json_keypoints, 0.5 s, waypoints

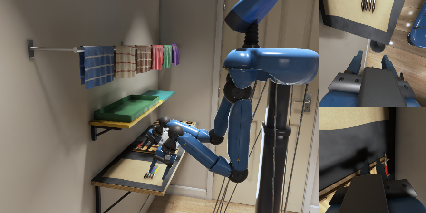R 614 -213 805, 56 -2 -83, 83 -2 56, 21. L 417 230 863, 37 0 -93, -93 0 -37, 59. Base. Camera 106 1441 1468, 24 -95 -22, -97 -25 2
{"right": {"points": [546.3, -210.8, 904.6, 596.7, -212.4, 793.8, 630.9, -213.3, 817.1]}, "left": {"points": [372.0, 229.4, 974.6, 380.3, 229.7, 848.5, 453.6, 229.6, 878.1]}, "base": [0.0, 0.0, 0.000]}

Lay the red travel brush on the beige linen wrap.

{"right": {"points": [613.7, -278.1, 901.1, 663.2, -280.5, 789.9, 697.6, -281.6, 812.9]}, "left": {"points": [372.2, 229.2, 974.4, 380.5, 229.5, 848.3, 453.8, 229.5, 877.9]}, "base": [0.0, -0.1, 0.000]}
